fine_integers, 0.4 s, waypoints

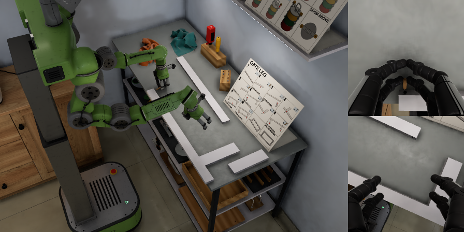R 550 -249 159, 34 16 -93, 42 -91 0, 90, tips 18 -53 147, 18 53 146, -18 53 147, -18 -53 146. L 557 193 22, 3 0 -100, 0 -100 0, 0, tips 18 6 146, 18 -6 146, -18 -11 147, -18 8 147. Base. Camera -65 -1277 1463, 29 62 -73, 90 -43 -1
55044,-24900,15884,-29325,-6507,-5692,8954,1836,-5262,14658,1842,5292,14622,-1842,5291,14688,-1842,-5275,14621,55680,19300,2215,31373,76,544,0,1842,648,14578,1842,-574,14577,-1842,-1113,14684,-1842,787,14682,0,0,0

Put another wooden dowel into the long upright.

55092,-24869,15870,-29328,-6508,-5697,9004,1837,-5284,14657,1842,5324,14619,-1842,5324,14685,-1842,-5309,14619,54650,19170,2192,31362,12,610,0,1842,269,14404,1842,-27,14333,-1842,-202,14311,-1842,-119,14296,42,-20,2
